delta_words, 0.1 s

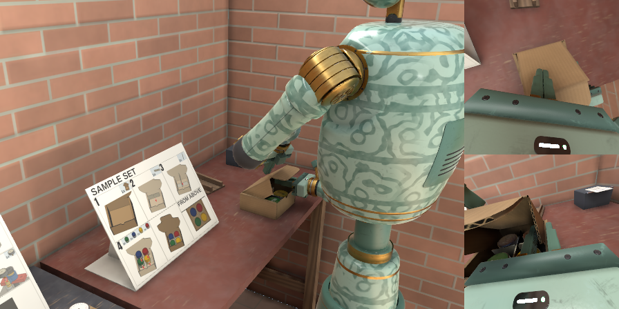R 187 700 1513, -86 4 52, 52 -1 86, 18. L 132 628 1436, -22 89 40, 86 -1 50, 0. Base. Camera 784, 1 37 93, 100 -1 0

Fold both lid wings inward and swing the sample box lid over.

R right 1 down 2 near 1 tipleft 1 L open 5 B500500500
